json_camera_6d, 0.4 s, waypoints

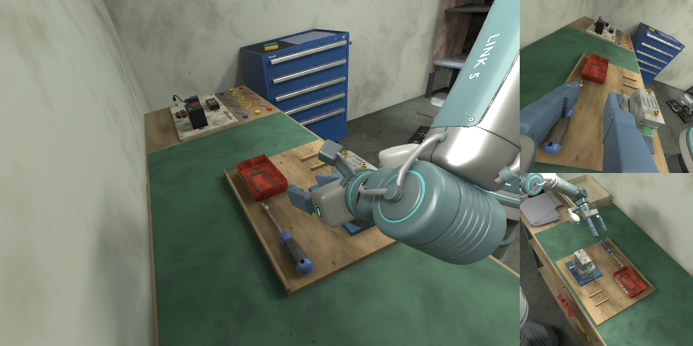R 110 20 477, -18 -6 98, 91 -38 15, 43. Base. Camera 1317, -16 -80 -57
{"arm": {"position": [0.110, 0.020, 0.477], "rotation": [-0.359, -0.925, -0.125, 0.915, -0.376, 0.147], "gripper": 0.043}, "base": [0.000, 0.000, 0.000]}

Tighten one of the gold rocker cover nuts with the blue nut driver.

{"arm": {"position": [0.088, 0.098, 0.500], "rotation": [-0.332, -0.938, -0.106, 0.915, -0.347, 0.206], "gripper": 0.043}, "base": [0.000, 0.000, 0.000]}
